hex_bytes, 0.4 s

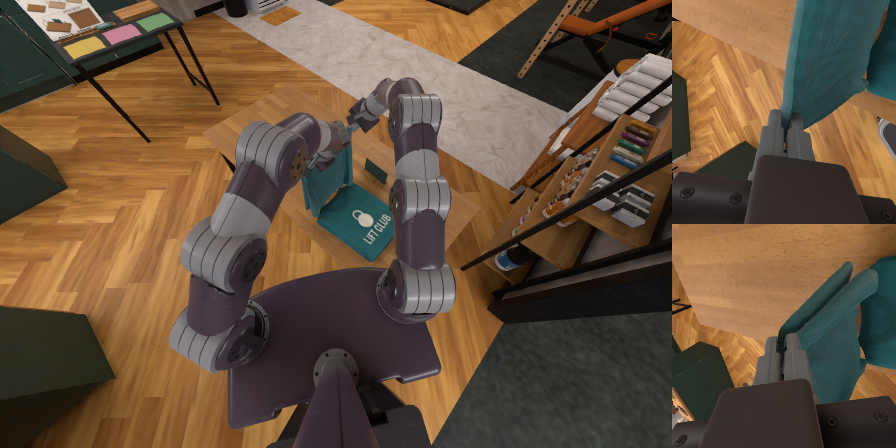R 57 600 715, -41 84 35, 64 54 -54, 7. L -96 600 537, -43 84 34, 64 55 -54, 7. Base. Camera 981, 0 89 45, 100 0 0

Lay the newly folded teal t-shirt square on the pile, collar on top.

7FDA0B84778B80A7F0F3A804A0584B7807FD801F08800800800
